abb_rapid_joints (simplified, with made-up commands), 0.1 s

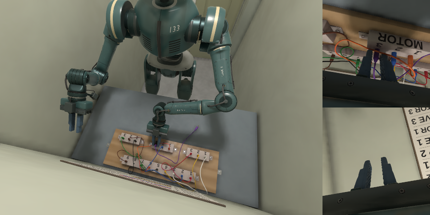R joints 37 23 -11 116 18 -93 19, 577 -254 324, 82 0 -57, 0 100 0, 22. L joints 67 22 -103 99 20 -73 96, 510 43 58, 68 -1 -74, 2 100 1, 18. Torso joints 452. Base. Camera 672 170 906, -41 -16 -90, -24 97 -6
T_ROB_R: MoveAbsJ [37.3,23.4,-11.0,116.0,18.4,-92.5,19.5], v10, fine, tool0;
T_ROB_R: g_MoveTo 21.6;
T_ROB_L: MoveAbsJ [66.8,21.7,-103.2,98.8,19.7,-72.8,95.9], v10, fine, tool0;
T_ROB_L: g_MoveTo 17.6;
Set_torso [451.9];
Set_base [0.0,0.0,0.0];

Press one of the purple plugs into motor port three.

T_ROB_R: MoveAbsJ [37.2,23.4,-11.0,116.0,18.4,-92.4,19.5], v10, fine, tool0;
T_ROB_L: MoveAbsJ [66.8,21.7,-103.2,98.7,19.6,-72.8,95.9], v10, fine, tool0;
T_ROB_L: g_MoveTo 21.6;
Set_base [0.0,-0.1,0.0];
